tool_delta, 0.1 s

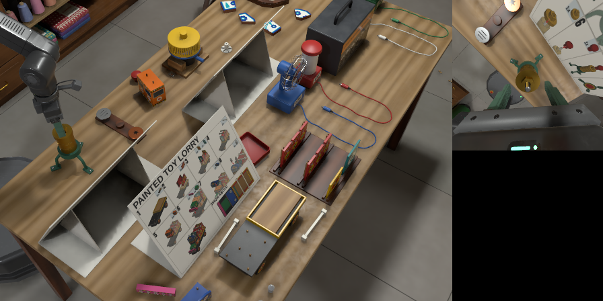R -502 1179 971, 0 100 0, 35 0 -94, 72. Base. Camera 1379, 0 80 59, 100 0 0

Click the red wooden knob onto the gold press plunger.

R509490449500500483500 B500500500
